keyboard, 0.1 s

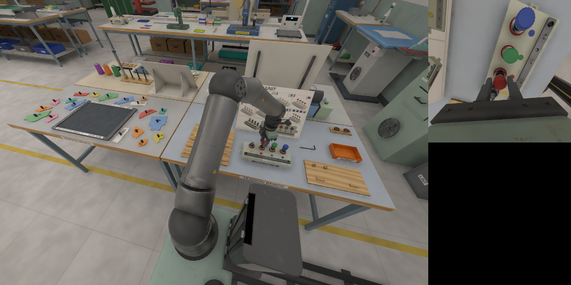R 283 643 539, 0 100 0, 18 0 -98, 33. Base. Camera 735, 0 77 64, 100 0 0

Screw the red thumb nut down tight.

> q12
